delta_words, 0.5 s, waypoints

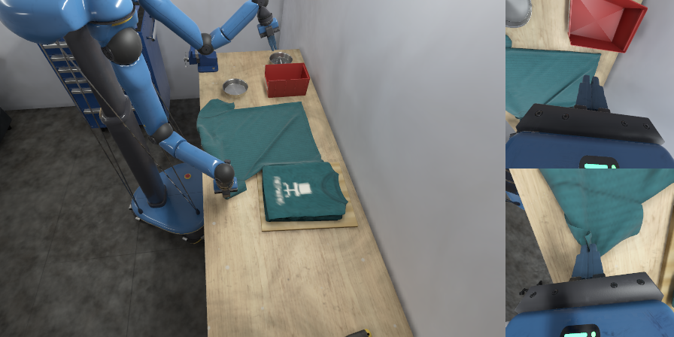R -88 1082 642, -3 98 21, 99 0 14, 4. L 125 788 1309, 34 93 -11, 93 -32 17, 4. Base. Camera 1991, 2 81 58, 100 -3 0

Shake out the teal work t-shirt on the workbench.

R left 2 down 3 away 7 open 29 L right 0 open 3
